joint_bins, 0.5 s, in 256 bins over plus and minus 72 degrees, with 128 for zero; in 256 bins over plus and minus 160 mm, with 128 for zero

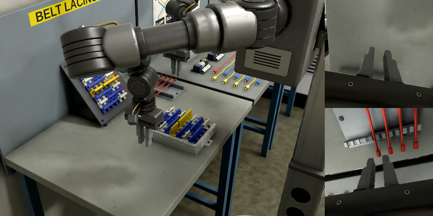R joints 84 23 -122 82 -56 -1 -120, 546 -231 59, 0 0 -100, 100 0 0, 15. L joints 87 52 -120 132 -66 -23 76, 338 326 120, 0 0 -100, 100 0 0, 18. Torso joints 904. Base. Camera -181 1057 815, 44 -71 -54, -85 -53 0

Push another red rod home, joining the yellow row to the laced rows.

123 126 127 122 132 127 125 36 128 128 128 128 128 128 128 41 128 128 128 128
